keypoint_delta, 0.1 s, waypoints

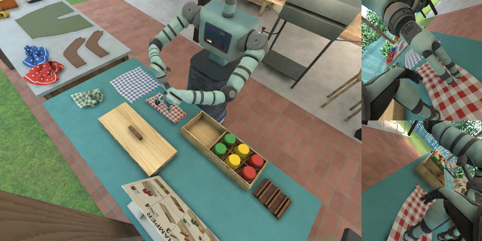R -17 810 708, 0 100 1, 61 1 -79, 75, tips 12 -4 105, 18 83 105, 3 83 105. L -48 808 632, 1 100 0, 79 -1 -61, 75, tips 12 5 104, 18 -83 105, 3 -83 105. Base. Camera 1646, 6 83 55, 100 -7 0

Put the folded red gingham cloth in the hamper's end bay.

R510516493496500490503500507t500500500i500500500m500500500 L491517509489500496510499506t500500500i500500500m500500500 B500500500
